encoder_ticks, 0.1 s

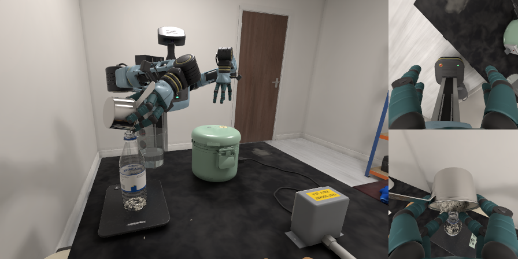R joints 119 76 -113 78 -141 112 6, 396 -691 1012, -30 -78 -55, -94 34 2, 71, tips 19 -43 131, 19 44 133, -19 17 131, -19 -17 131. L joints 106 6 -80 84 -75 103 -9, 408 -53 998, 0 0 -100, 0 -100 0, 112, tips 19 66 131, 19 -66 131, -19 -66 131, -19 66 131. Torso joints 577. Camera 754 -1033 1124, -44 85 -27, 88 47 2
3399,2911,765,2937,446,3321,2112,71,19,-43,131,19,44,133,-19,17,131,-19,-17,131,3252,2115,1139,3005,1193,3219,1949,112,19,66,131,19,-66,131,-19,-66,131,-19,66,131,577

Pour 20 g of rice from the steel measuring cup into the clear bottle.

3394,2908,763,2938,437,3324,2114,56,19,-35,132,19,31,133,-19,18,131,-19,-17,131,3252,2115,1139,3005,1193,3219,1949,112,19,66,131,19,-66,131,-19,-66,131,-19,66,131,577
